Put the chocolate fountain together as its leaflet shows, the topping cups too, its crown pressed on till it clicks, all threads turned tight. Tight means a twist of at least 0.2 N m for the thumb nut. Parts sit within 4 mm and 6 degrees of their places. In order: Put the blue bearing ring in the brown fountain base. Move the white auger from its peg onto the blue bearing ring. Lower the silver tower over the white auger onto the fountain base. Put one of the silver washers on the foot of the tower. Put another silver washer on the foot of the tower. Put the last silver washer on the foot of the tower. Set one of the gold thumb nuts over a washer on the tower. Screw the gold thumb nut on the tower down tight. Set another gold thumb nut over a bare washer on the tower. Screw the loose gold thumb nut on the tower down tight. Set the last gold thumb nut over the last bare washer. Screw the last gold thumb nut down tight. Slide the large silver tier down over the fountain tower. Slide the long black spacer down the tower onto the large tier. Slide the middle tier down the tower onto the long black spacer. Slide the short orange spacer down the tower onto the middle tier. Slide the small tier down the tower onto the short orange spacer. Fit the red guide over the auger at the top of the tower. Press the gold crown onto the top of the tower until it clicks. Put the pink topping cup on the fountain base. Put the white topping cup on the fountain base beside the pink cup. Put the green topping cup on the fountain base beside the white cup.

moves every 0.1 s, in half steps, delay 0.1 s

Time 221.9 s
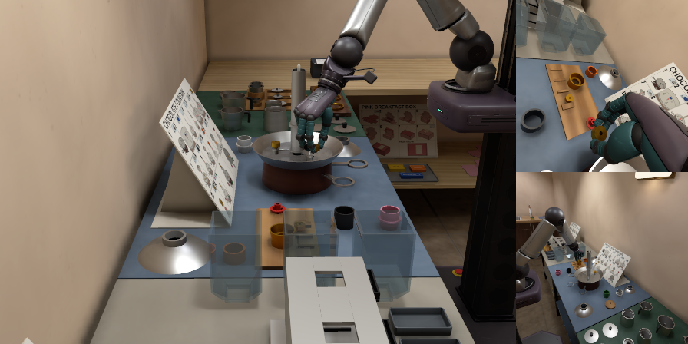C523 R537622577500600500423500437018t515530625i524562625m507564625r489543556l478542551e596511652

B499483500
hold
hold
hold
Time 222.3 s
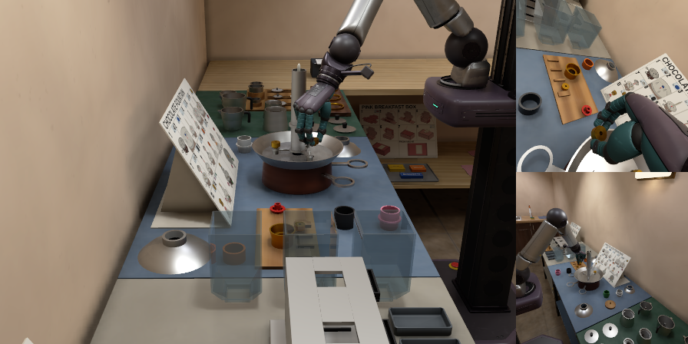C523 R538622583500600500423500437018t515530625i524562625m507564625r489543556l478542551e596511656

hold
hold
R514492513500504500500
R530488524500508500500
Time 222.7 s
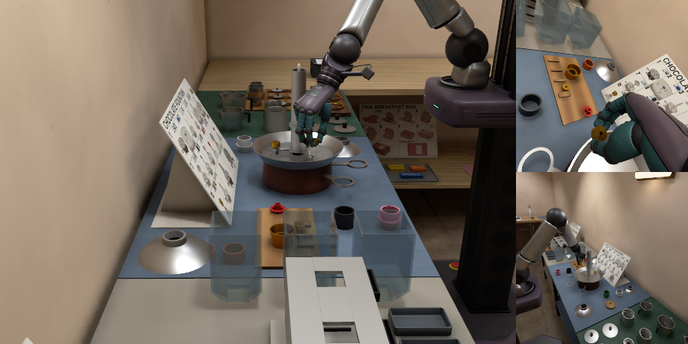C523 R538622582500600500423500437018t515530625i524562625m507564625r489543556l478542551e596511656

R553480543500516500500
R572478560500524500500
R585476579500532500500
R588480594500538500500e632436460
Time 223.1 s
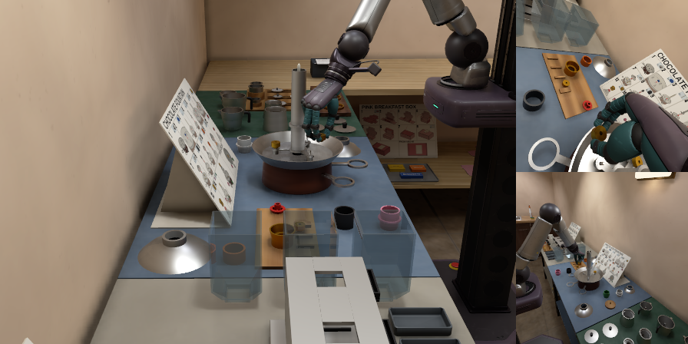C523 R544620588500600500418500442018t515530625i524562625m507564625r489543556l478542551e605505653

R577486608500544500500t501514496i500495499
R559494617500546500500t501516495i499494498m499492497
R528504623500548500500t501517495i499493498m499491497
R499510626500548500500t501518494m499491496
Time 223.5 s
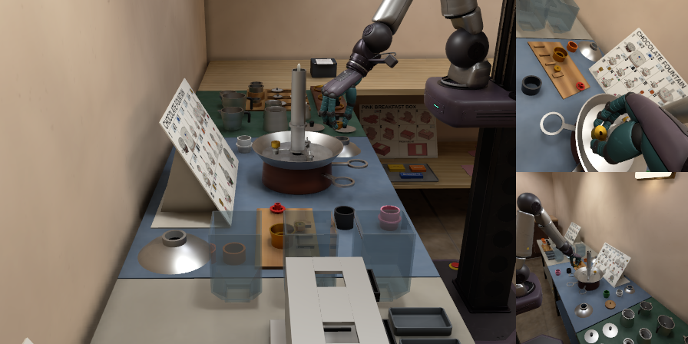C523 R556617603500600500408500461018t515530625i524562625m506564625r489543556l478542551e625496649

R467516622500544500500
R442520615500540500500t501515496i499494498m500492497
R427526598500534500500t501512497i499495499m500493498
R422532577500528500500
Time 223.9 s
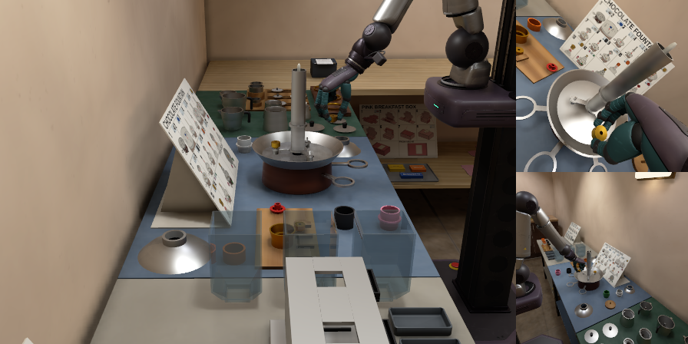C523 R553619622500600500401500485017t515531624i524562625m505564625r489543556l478542551e626495652

R434538547500520500500t501513496i499494498m500493497
R450544519500512500500t501514496m500492497
R466544498t501516495i499493497m500491496
R478540488t501514496i499494498m500492497
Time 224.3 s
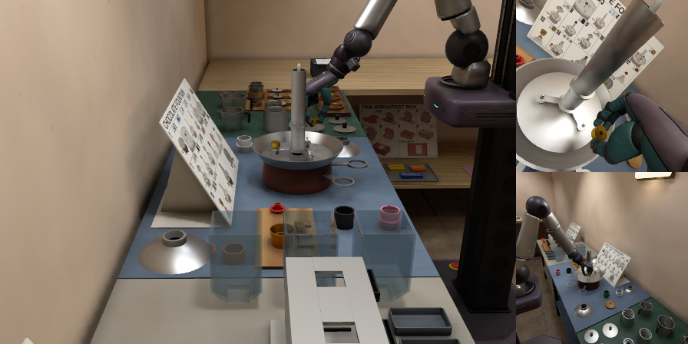C523 R541626631500600500400500498018t515530625i524562625m506564625r489543556l478542551e612501656

R490528488t501512497i499495499m500493497
hold
hold
hold
